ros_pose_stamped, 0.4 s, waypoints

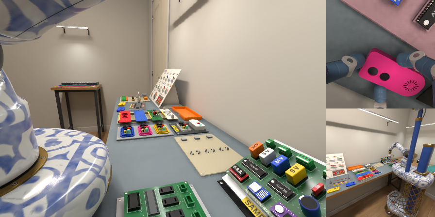R 625 -250 16, 0 -1 -100, -5 100 -1, 48, tips 0 -31 146, 28 16 146, -28 16 146. Base. Camera 269 -230 265, 23 94 -26, 97 -24 2
pose: {position: {x: 0.6246, y: -0.2499, z: 0.0163}, orientation: {x: -0.027, y: 1.000, z: -0.004, w: 0.002}}
gripper: {position: 0.0480}
thumb: {thumb_x: 0.0000, thumb_y: -0.0312, thumb_z: 0.1459}
index: {index_x: 0.0280, index_y: 0.0158, index_z: 0.1462}
middle: {middle_x: -0.0285, middle_y: 0.0158, middle_z: 0.1460}
base: {forward: 0.0000, left: 0.0000, turn_left: 0.000}

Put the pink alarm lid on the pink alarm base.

pose: {position: {x: 0.6247, y: -0.2499, z: 0.0409}, orientation: {x: -0.027, y: 1.000, z: -0.004, w: 0.003}}
gripper: {position: 0.0308}
thumb: {thumb_x: 0.0000, thumb_y: -0.0253, thumb_z: 0.1446}
index: {index_x: 0.0155, index_y: 0.0104, index_z: 0.1420}
middle: {middle_x: -0.0163, middle_y: 0.0103, middle_z: 0.1425}
base: {forward: -0.0001, left: 0.0001, turn_left: 0.000}
